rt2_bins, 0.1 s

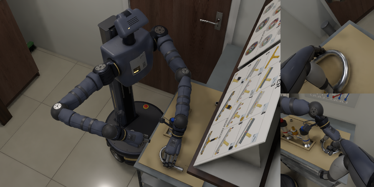R 458 -311 141, -20 46 -87, 91 42 1, 54, tips 15 12 124, 24 81 125, 7 81 125, -10 40 66, -22 39 59. L 602 -236 18, 5 -2 -100, -32 95 -3, 96, tips 17 26 117, 21 -111 121, 4 -111 123, -13 -111 120, -28 -103 103. Base. Camera 1143 -833 1556, -49 40 -77, 69 72 -7

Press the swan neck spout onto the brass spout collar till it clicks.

0 128 128 128 128 128 128 110 128 128 128 128 128 128 128 128 128 128 128 128 128 128 128 128 128 136 128 128 128 0 127 129 128 128 128 128 128 128 128 128 128 128 128 128 128 128 128 128
